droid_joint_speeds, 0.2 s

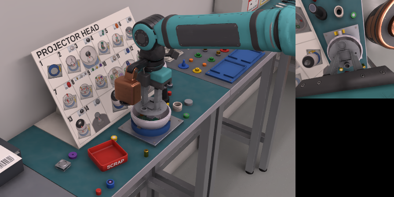R joints -5 1 106 0 73 -91, 654 51 92, 0 0 -100, -99 -11 0, 35. Camera -72 837 803, 57 -61 -55, -73 -69 1

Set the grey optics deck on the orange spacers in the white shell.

[-0.01, -0.01, 0.02, 0.01, -0.03, -0.02, 1.00]
